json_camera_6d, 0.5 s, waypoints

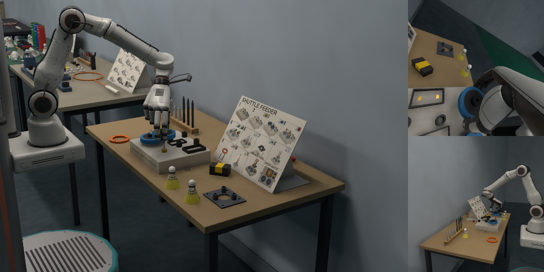R -167 -19 2151, -1 94 34, -11 34 -93, 92, tips 21 11 177, 34 123 178, 9 124 178, -14 60 80, -31 59 72. Base. Camera 875, 0 -94 -35
{"arm": {"position": [-0.167, -0.019, 2.151], "rotation": [0.994, 0.045, -0.101, -0.110, 0.342, -0.933], "gripper": 0.092, "thumb": [0.021, 0.011, 0.177], "index": [0.034, 0.123, 0.178], "middle": [0.009, 0.124, 0.178], "ring": [-0.014, 0.060, 0.080], "little": [-0.031, 0.059, 0.072]}, "base": [0.000, 0.000, 0.000]}

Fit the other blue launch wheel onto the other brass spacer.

{"arm": {"position": [-0.166, -0.013, 2.152], "rotation": [0.994, 0.044, -0.098, -0.107, 0.340, -0.934], "gripper": 0.078, "thumb": [0.022, 0.030, 0.176], "index": [0.033, 0.114, 0.178], "middle": [0.009, 0.113, 0.177], "ring": [-0.015, 0.060, 0.080], "little": [-0.030, 0.059, 0.072]}, "base": [0.000, 0.000, 0.000]}
